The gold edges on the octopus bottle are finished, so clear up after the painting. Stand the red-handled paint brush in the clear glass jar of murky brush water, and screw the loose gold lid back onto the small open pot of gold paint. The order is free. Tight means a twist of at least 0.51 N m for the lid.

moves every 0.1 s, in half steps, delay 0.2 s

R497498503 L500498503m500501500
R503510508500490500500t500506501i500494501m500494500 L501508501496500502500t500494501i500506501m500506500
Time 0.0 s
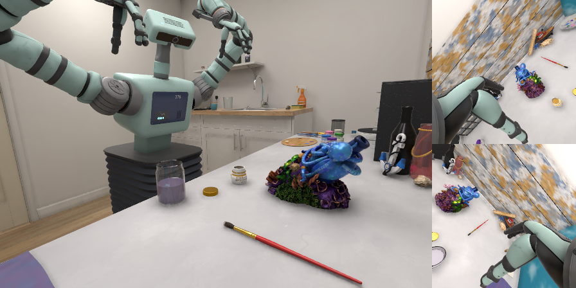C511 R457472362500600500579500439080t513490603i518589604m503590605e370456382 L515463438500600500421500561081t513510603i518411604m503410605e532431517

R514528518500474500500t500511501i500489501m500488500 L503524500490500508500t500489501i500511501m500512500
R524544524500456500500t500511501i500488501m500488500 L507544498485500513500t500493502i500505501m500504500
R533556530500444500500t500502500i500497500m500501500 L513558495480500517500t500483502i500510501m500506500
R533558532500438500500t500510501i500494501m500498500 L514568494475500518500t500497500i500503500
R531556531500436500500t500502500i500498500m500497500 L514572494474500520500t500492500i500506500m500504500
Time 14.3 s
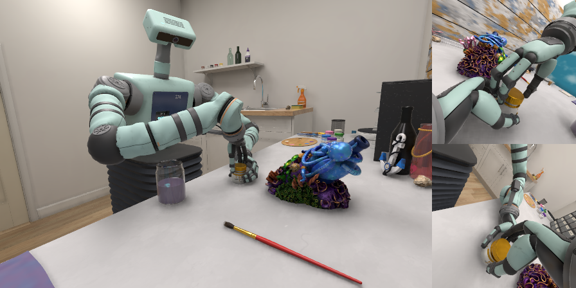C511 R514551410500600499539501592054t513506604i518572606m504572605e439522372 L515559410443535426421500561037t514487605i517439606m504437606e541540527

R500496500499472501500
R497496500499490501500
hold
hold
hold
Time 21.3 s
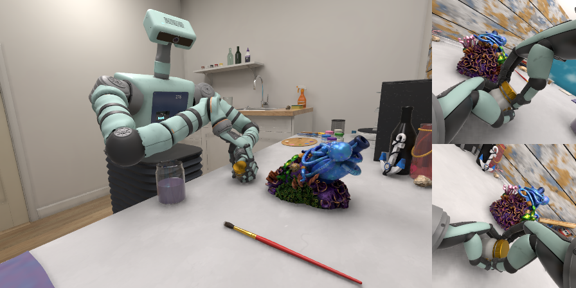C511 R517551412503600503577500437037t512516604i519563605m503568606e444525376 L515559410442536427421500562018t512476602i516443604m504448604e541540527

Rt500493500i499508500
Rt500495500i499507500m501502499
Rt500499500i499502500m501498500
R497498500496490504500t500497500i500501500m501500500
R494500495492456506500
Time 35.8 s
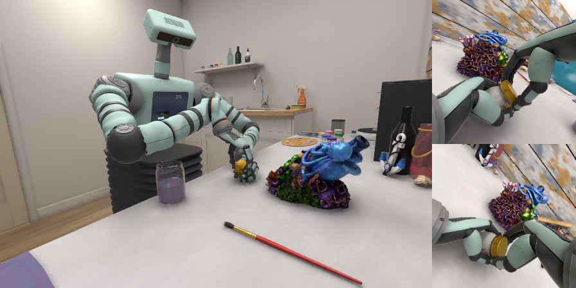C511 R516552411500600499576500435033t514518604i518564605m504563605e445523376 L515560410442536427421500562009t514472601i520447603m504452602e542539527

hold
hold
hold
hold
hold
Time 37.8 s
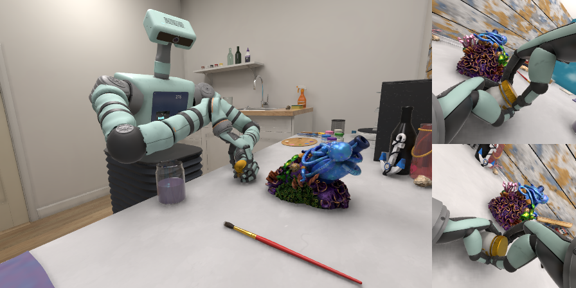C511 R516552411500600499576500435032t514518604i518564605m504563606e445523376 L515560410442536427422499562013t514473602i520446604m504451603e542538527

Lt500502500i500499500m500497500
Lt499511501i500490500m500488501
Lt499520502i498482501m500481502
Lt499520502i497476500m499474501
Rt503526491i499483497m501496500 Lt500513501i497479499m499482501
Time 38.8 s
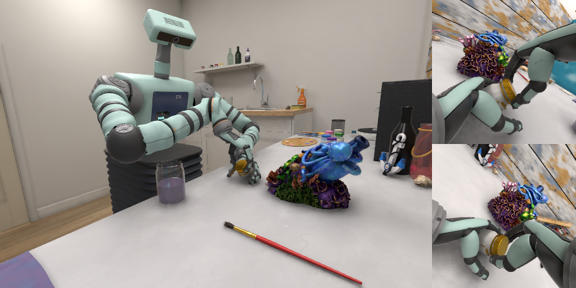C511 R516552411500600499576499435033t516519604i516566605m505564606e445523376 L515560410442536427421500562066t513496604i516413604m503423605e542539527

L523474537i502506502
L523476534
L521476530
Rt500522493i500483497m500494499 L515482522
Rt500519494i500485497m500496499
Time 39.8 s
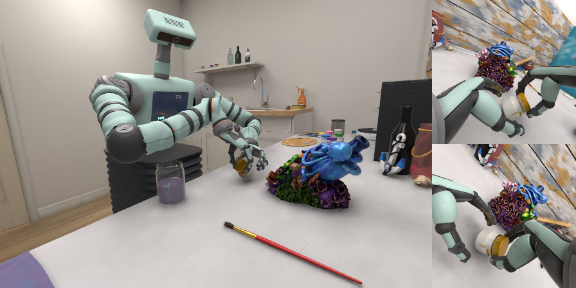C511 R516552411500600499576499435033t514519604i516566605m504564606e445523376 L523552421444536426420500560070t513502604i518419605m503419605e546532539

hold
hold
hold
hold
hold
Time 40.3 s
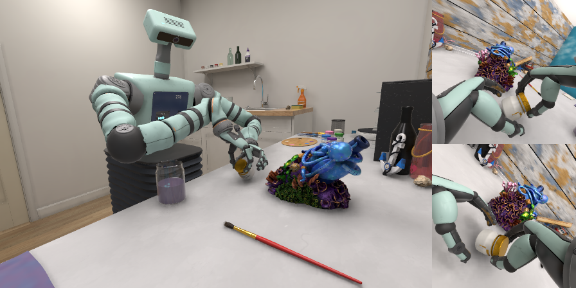C511 R516552411500600499576499435033t514519604i516565605m505564606e445523376 L523552421444536426420500560070t513502604i518419605m503419605e546532539

hold
hold
hold
hold
hold
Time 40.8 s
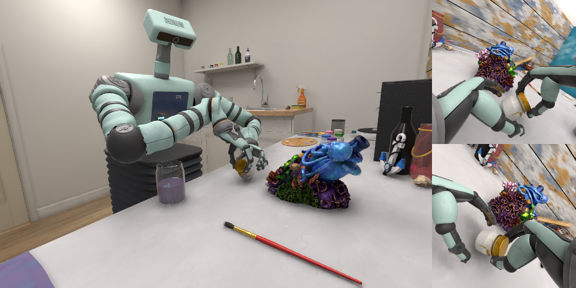C511 R516552411500600499576499435033t514519604i516565605m505564606e445523376 L523552421444536426420500560070t513502604i518419605m503419605e546532539

hold
hold
hold
Rt500520495i501485498
hold
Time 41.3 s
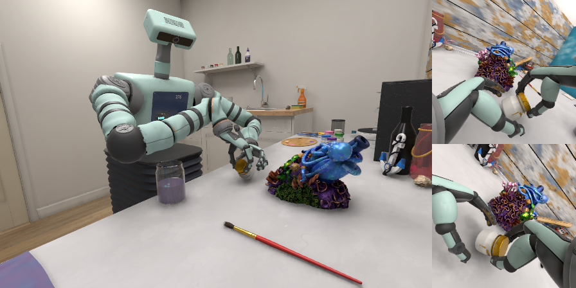C511 R516552411500600499576499435033t514519604i516565605m505564606e445523376 L523552421444536426420500560070t513502604i518419605m503419605e546532539

hold
hold
hold
hold
hold
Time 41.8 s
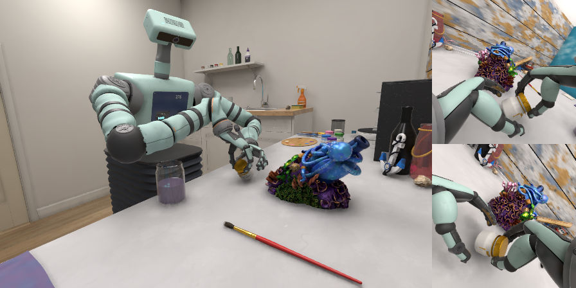C511 R516552411500600499576499435033t512519604i518565605m505564606e445523376 L523552421444536426420500560070t513502604i518419605m503419605e546532539

hold
hold
Rt503520494i499485497m500495499
hold
hold
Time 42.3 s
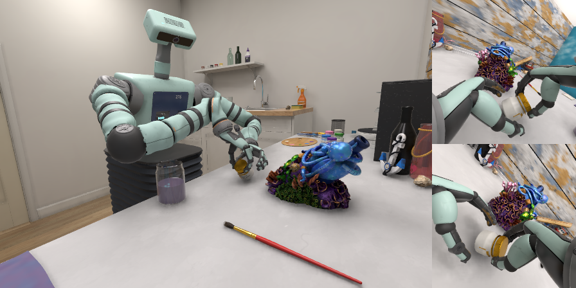C511 R516552411500600499576499435033t512519604i518565605m505564606e445523376 L523552421444536426420500560070t513502604i518419605m503419605e546532539

hold
hold
hold
hold
Rt504520494
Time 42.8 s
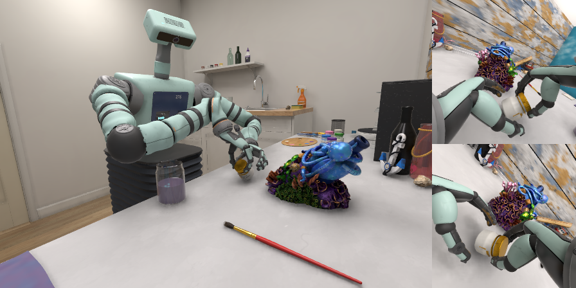C511 R516552411500600499576499435033t512519604i517565605m505564606e445523376 L523552421444536426420500560070t513502604i518419605m503419605e546532539

hold
hold
hold
hold
hold
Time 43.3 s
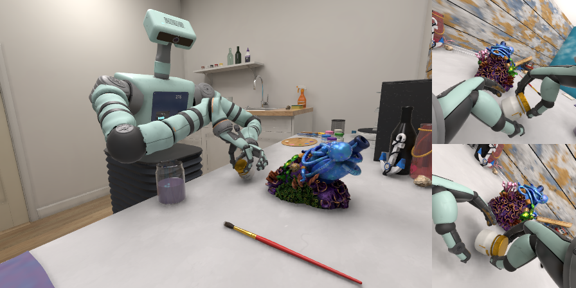C511 R516552411500600499576499435033t515519604i517565605m505564606e445523376 L523552421444536426420500560070t513502604i518419605m503419605e546532539

hold
hold
hold
hold
hold
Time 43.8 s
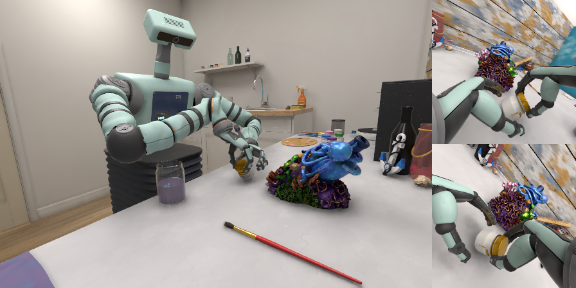C511 R516552411500600499576499435033t515519604i517565605m505564606e445523376 L523552421444536426420500560070t513502604i518419605m503419605e546532539

hold
Rt500520494
hold
hold
hold
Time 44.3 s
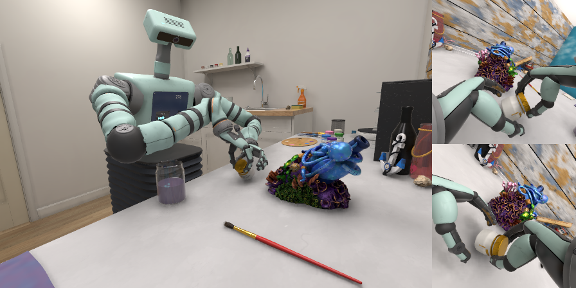C511 R516552411500600499576499435033t515519604i517565605m505564606e445523376 L523552421444536426420500560070t513502604i518419605m503419605e546532539

hold
hold
hold
hold
hold
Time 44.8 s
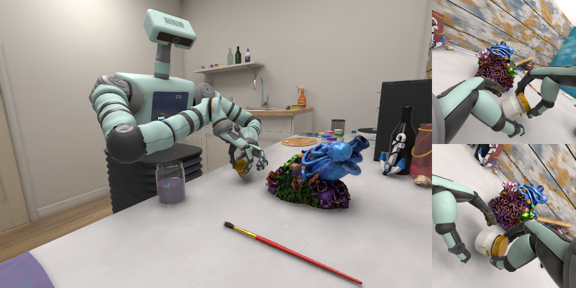C511 R516552411500600499576499435033t513519604i517565605m505564606e445523376 L523552421444536426420500560070t513502604i518419605m503419605e546532539

hold
hold
hold
hold
hold
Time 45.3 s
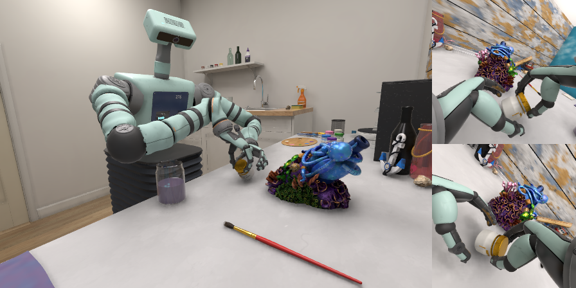C511 R516552411500600499576499435033t513519604i517565605m505564606e445523376 L523552421444536426420500560070t513502604i518419605m503419605e546532539

hold
hold
hold
hold
hold
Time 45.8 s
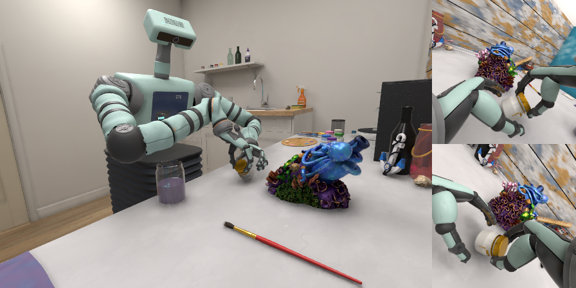C511 R516552411500600499576499435033t513519604i517565605m505564606e445523376 L523552421444536426420500560070t513502604i518419605m503419605e546532539

hold
hold
hold
hold
hold
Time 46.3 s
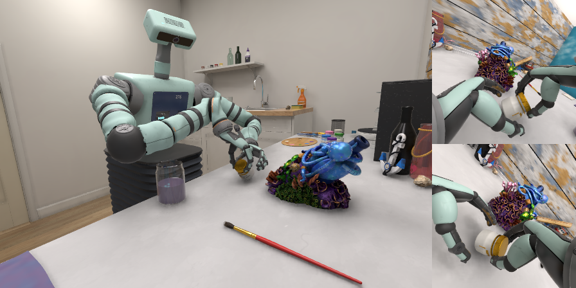C511 R516552411500600499576499435033t513519604i517565605m505564606e445523376 L523552421444536426420500560070t513502604i518419605m503419605e546532539

hold
hold
hold
hold
hold
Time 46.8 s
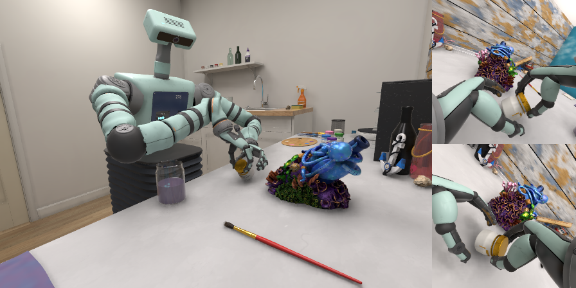C511 R516552411500600499576499435033t513519604i517565605m505564606e445523376 L523552421444536426420500560070t513502604i518419605m503419605e546532539

R497494500497494500500
R496492502493488502500
R496492502489480503500
R497492503485474502500
R496492502482472502500
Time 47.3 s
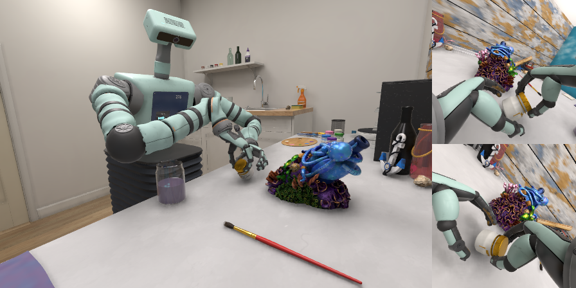C511 R516551411499600497579498438033t513519604i517565605m505564606e445523375 L523552421444536426420500560070t513502604i518419605m503419605e546532539

R496494502483472504500
R497494500483470504500
R496494502483470504500t503521493i500484496m499495498
R496496502483472504500t503524492i500482496m499494498
R496496502483472504500t503527490i499480495m500493498
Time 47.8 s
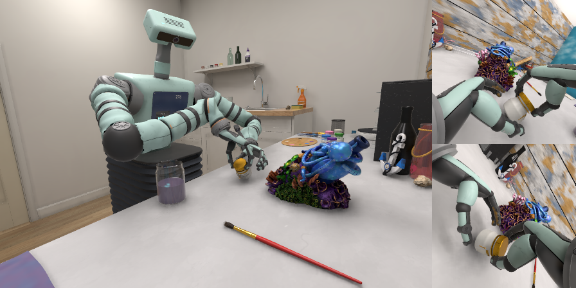C511 R515550410499598481592493462033t513519604i517565605m505564606e443521374 L523552421444536426420500560070t513502604i518419605m503419605e546532539

R496496502485472502500t503529490i499479495m500493498
R496498502485472502500
R496498502483472504500t503528490
R497496500483470504500
R497498500483470504500
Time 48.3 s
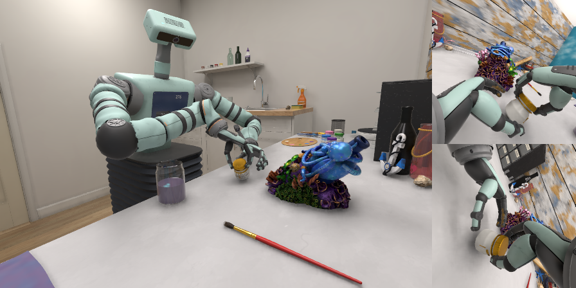C511 R515550410504594465599492490032t514519604i517565605m504563605e441520372 L523552421444536426420500560070t513502604i518419605m503419605e546532539

R494498500483472504500
R494498500483472504500
R496498502485472502500
R497498500485472502500
R497498500483472504500t501528490
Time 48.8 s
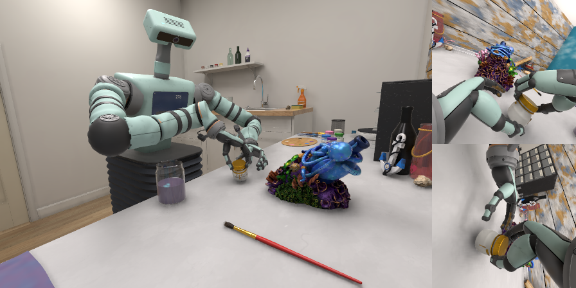C511 R514550410512587452598497518032t514519604i517565605m503563605e438517370 L523552421444536426420500560070t513502604i518419605m503419605e546532539

R496498502483470504500
R496500502483470504500
R496500499483472504500
R496500499483474504500
R497500500487478502500
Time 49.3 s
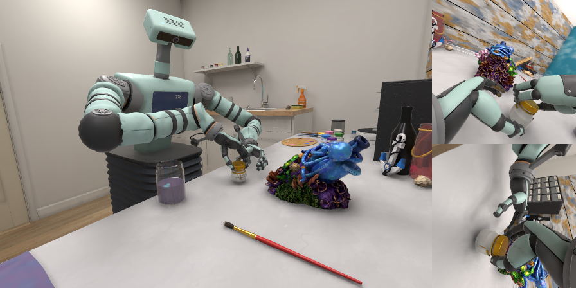C511 R514550409524579444589505545032t513520604i517565605m503563605e435513367 L523552421444536426420500560070t513502604i518419605m503419605e546532539

R497500500492484500500
R497502500496492502500
R499502501
R499500501
R499498501500500500500
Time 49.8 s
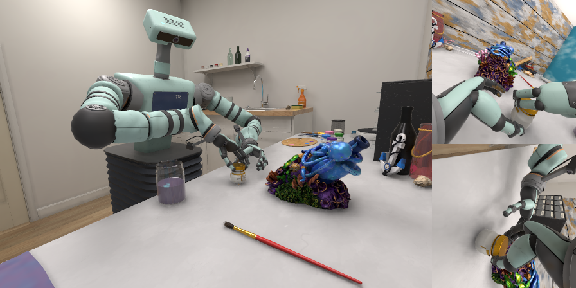C511 R514551409533574441580512559032t513520604i517565605m503563605e433511366 L523552421444536426420500560070t513502604i518419605m503419605e546532539

hold
hold
hold
hold
hold
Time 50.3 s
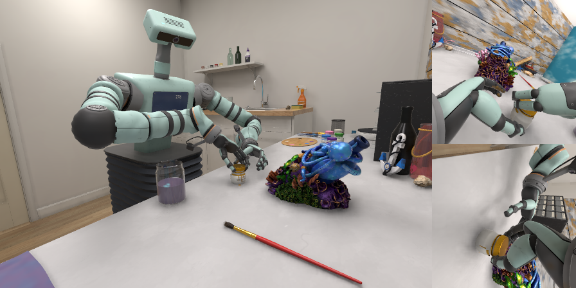C511 R514552409533574441580512559032t513520604i517565605m503563605e434512366 L523552421444536426420500560070t513502604i518419605m503419605e546532539

hold
hold
hold
hold
hold
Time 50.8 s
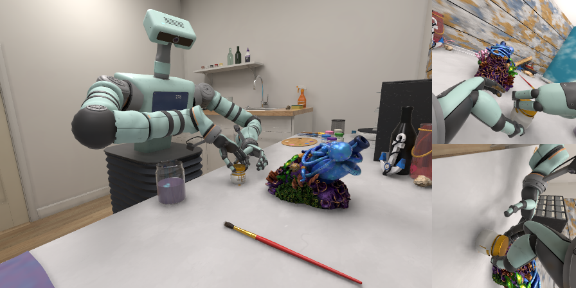C511 R514552409533574441580512559032t513520604i517565605m503563605e434512366 L523552421444536426420500560070t513502604i518419605m503419605e546532539

hold
hold
R499498501t502522493i500484497m501495499
Rt500508499i500494500m500498500
Rt500499500i500501500m500501500
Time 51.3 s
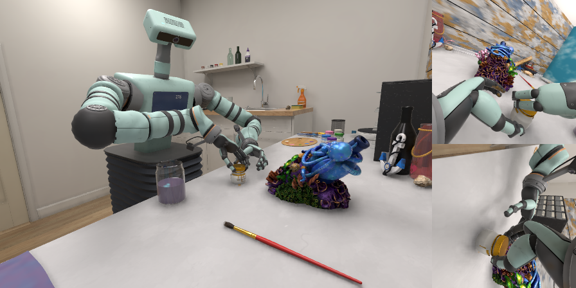C511 R514552409533574441580512559032t513520604i517565605m503563605e434512366 L523552421444536426420500560070t513502604i518419605m503419605e546532539

Rt500499500i500501500m500501500
Rt500499500i500502500m500502500
Rt500499500i500502500m500502500
Rt500494500i500505500m500506500
Rt500489500i500508500m500508500
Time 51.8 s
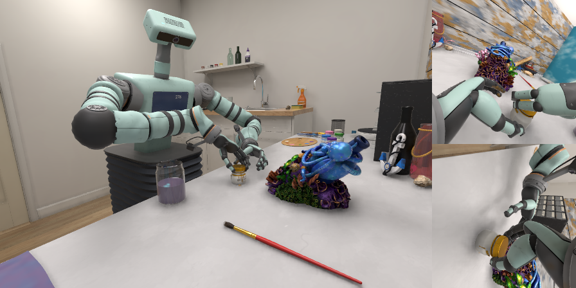C511 R514552409533574441580512559037t513517604i517567605m503565605e434512366 L523552421444536426420500560070t513502604i518419605m503419605e546532539

Rt500491500i500505500m500505500
Rt500495500i500501500
R499498501500498500500t500497500i501500500m500501500
R497496500504494504500t500497500m500503500
R497494500509488511500
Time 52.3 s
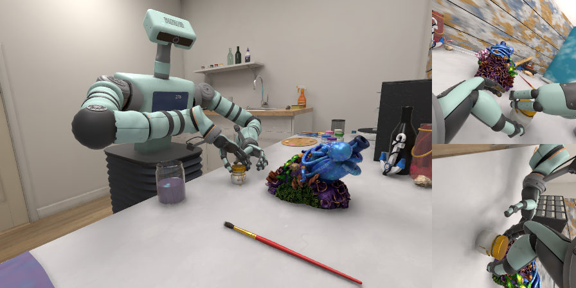C511 R514552409533574441580512559053t513507604i517574605m503572605e434512366 L523552421444536426420500560070t513502604i518419605m503419605e546532539

R497494500515484516500i500501500e494460489
R499494499519480520500
R499492499519478520500
R499492499519478520500
R500492497521478522500
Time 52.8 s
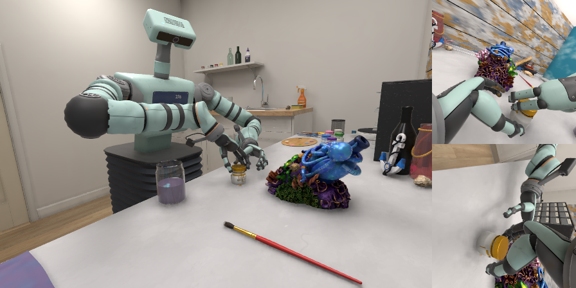C511 R514552409530583453570514570057t513505604i518575605m503575605e432504364 L523552421444536426420500560070t513502604i518419605m503419605e546532539

R500494497521478522500
R500494497521478522500
R500492500519478520500
R500492500519478520500
R500494500519478520500
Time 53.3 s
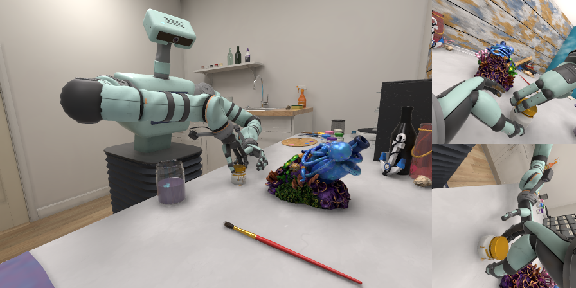C511 R514551409520595475551512585058t513504604i518575605m503575605e433497363 L523552421444536426420500560070t513502604i518419605m503419605e546532539

R500494500519480520500
R500494500518480519500
R499494501515484513500
R499496501510490509500
R499496501
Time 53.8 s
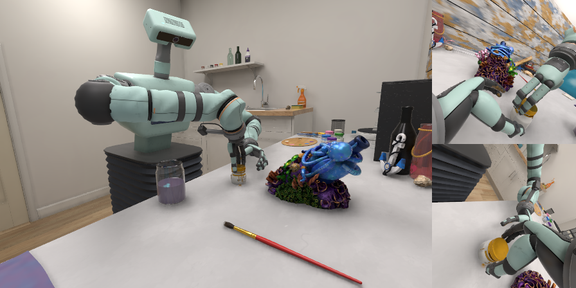C511 R514550409505600495531503595058t513504604i518575605m503575605e439499365 L523552421444536426420500560070t513502604i518419605m503419605e546532539

hold
hold
hold
hold
hold
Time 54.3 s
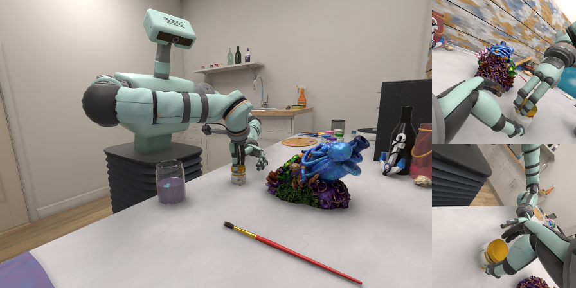C511 R514550409500600500527500596058t513504604i518575605m503575605e441500366 L523552421444536426420500560070t513502604i518419605m503419605e546532539

R497500500
hold
hold
hold
L485510487500502500500
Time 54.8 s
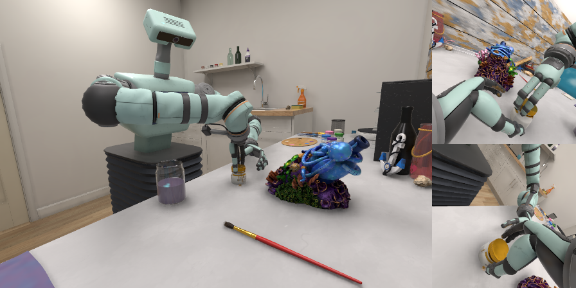C511 R514550409500600500527500596058t513504604i518575605m503575605e440500366 L523552421444536426420500560070t513502604i518419605m503419605e546532539

L475522472t500496500i500502500m500503500e490524464
L473522467t500493500i500505500m500505500e488526462
L473516470t500494500m500505500e488522465
L475512474i500504500m500504500
L479508478t500495500m500501500
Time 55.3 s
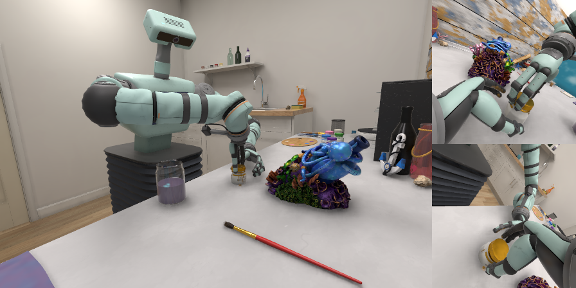C511 R514550409500600500527500596058t513504604i518575605m503575605e440500366 L520556417443536426421500561067t513500604i518420605m503420605e544536533

L488504486t500499500i500502500m500502500
L496500496m500501500
hold
Lt500496500i500502500m500503500
Lt500494500i500505500m500505500
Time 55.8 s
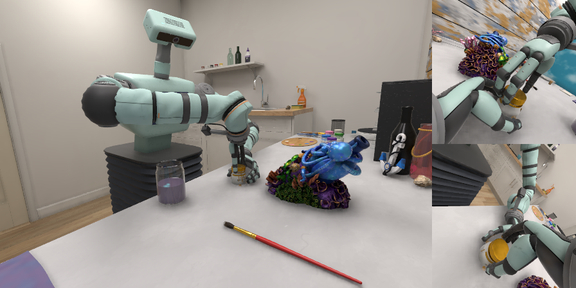C511 R514550409501600500527500596058t513504604i518575605m503575605e440500366 L515559411443536426421500561056t513494604i518425605m503425605e541540528

Lm500505500
Lt500495500i500505500m500505500
Lt500496500i500505500m500505500
Lt500496500i500505500m500505500
Lt500495500i500503500m500501500
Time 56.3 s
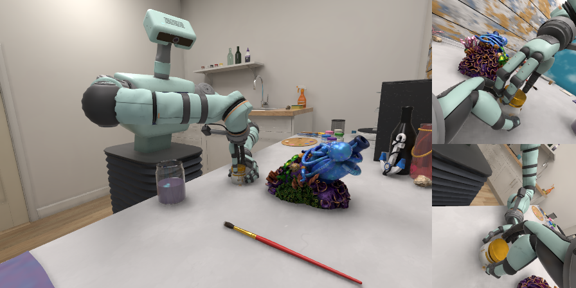C511 R514550409500600500527500596058t513504604i518575605m503575605e440500366 L515559411443536426421500561046t513489604i518430605m504431605e541540528

Lt501482498i500510499m500505499
Lt502470493i500517497m500509498
Lt502468490i499520495m500511497
Lt503467489i499523494m500513496
L499498501m500514496
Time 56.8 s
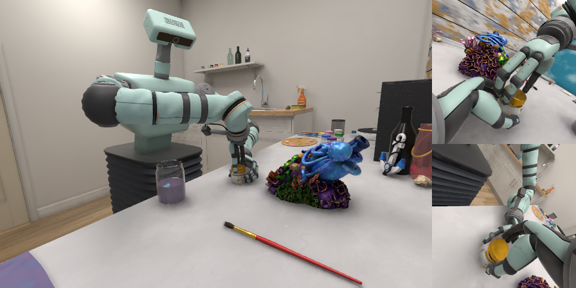C511 R514550409501600500527500596058t513504604i518575605m503575605e440500366 L515559411443536426421500561041t513486605i518433606m503433606e541540528

L499500501
L499502501
L499504501
hold
hold
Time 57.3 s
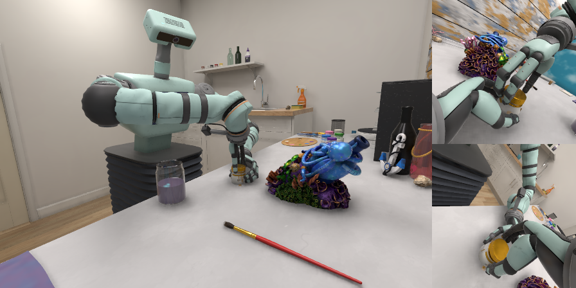C511 R514550409501600500527500596058t513504604i518575605m503575605e440500366 L515559411443536426421500561040t514486605i518433605m503433605e541540528

hold
hold
R500502503t500501500i500499500m500499500
R500504506t500505500i500495500m500495500
R500502503
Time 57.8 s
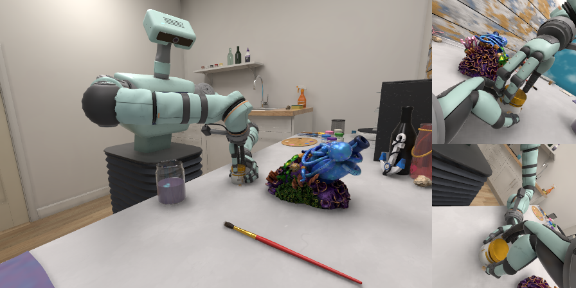C511 R514550409500600500527500596058t513504604i518575605m503575605e441500366 L515559411443536426421501561040t514486605i518433605m503433605e541540528

Rt500505500i500495500m500495500
R499498501t500505500i500495500m500495500
Ri500495500m500495500
Rt500504500i500495500m500495500
Rt500504500i500495500m500495500
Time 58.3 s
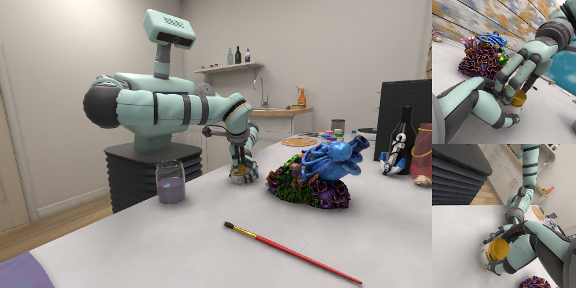C511 R514551410500600500527500596046t513510604i518569605m503569605e441501366 L515559411443536426421501561040t514486605i518433605m503433605e541540528

Rt500504500i500499500m500495500 Lt501468489m501513497
Rt499500500i500499500m500499500
Rt500512498i500492498m500496498
Rt502524494i499483496m500492497
Rt503532490i499478494m500488496
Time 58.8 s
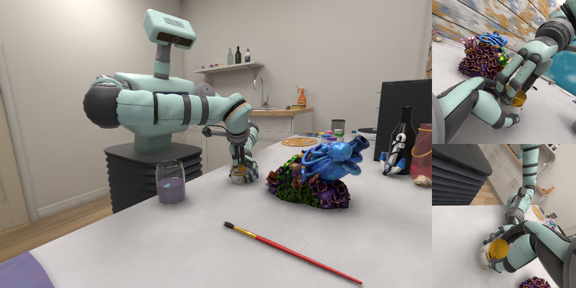C511 R514551410501600500527500596039t513513605i518565606m503564606e441501366 L515559411443536426421501561040t514486604i518433605m504433605e541540528

R500496500500502500500t503530490 L499500501500502500500
R500496500500516500500t503531490i499478494m501487497
R499496501500532500500
R499496501500540500500
R499496501500540500500
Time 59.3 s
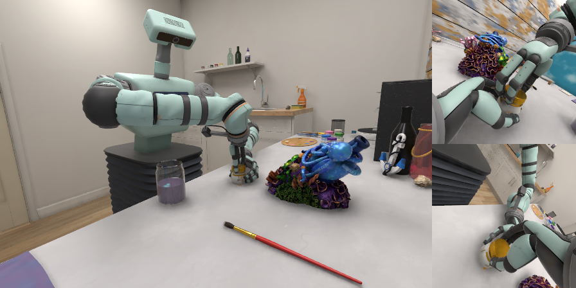C511 R514552410500600500532500595034t513516604i518563605m503564605e440500366 L515559411442535426421501562040t514485604i518433605m504433605e541540528

R499498501500540500500
R500496500500542500500t510531489
R501496499501542499500
R501496499501538499500t514532489e490480496
R500496500500524500500
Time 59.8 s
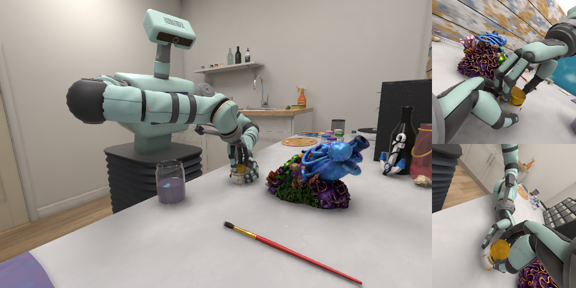C511 R514551410500600500563500577034t505516604i520561605m504564606e434497364 L515559411442535427422501562040t513484604i519432605m504432606e542539528

R499496501t516532489m499486496
hold
R500496500499504499500t518532489
hold
Rt518533488 Lt503470490m499516495
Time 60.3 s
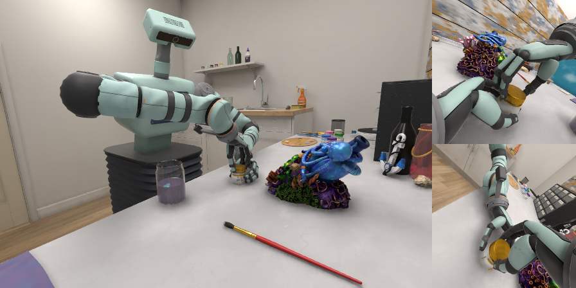C511 R514552410500600500575500566034t505516604i520562605m504564606e433495363 L515559411441535427422500563040t513484604i519432605m504432606e542539528

hold
L499502501
Rt507532489
Rt496526490i498479493m501483494
Rt490518493m501487496 Lt499468489i499525494m501515496
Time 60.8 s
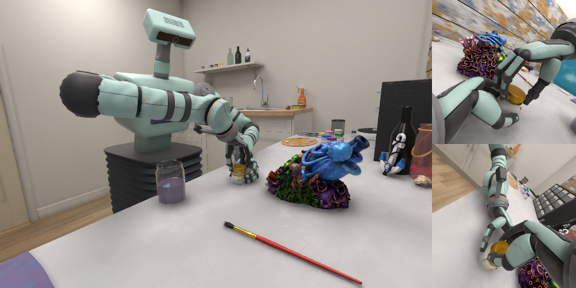C511 R514551411501600500576499565024t524523603i518558605m503562605e433494363 L515559411442535427422501563040t515484604i518432605m503432606e541539528

Rt490508498i500486495m501490497
Ri501487495m500492498
Rt493503500i501486495m500491498
Rt493504499m500490498
Rt492506498i498485494m501489497
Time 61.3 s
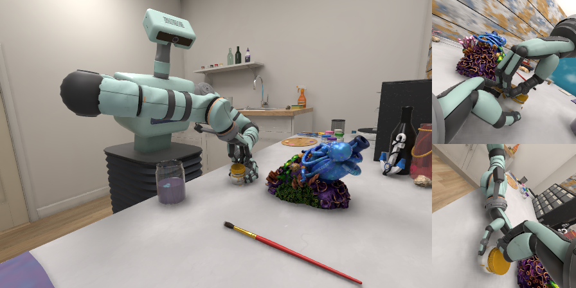C511 R515551411501600500577499564000t524547595i517547602m503552603e433494363 L515559410442535426421501562039t518484604i518432605m504433605e541540527

Rt491508497i497485494m501489496
Rt491509496m501489496
Ri497484493m500489496
Rt492509495
Ri499483492m500489495
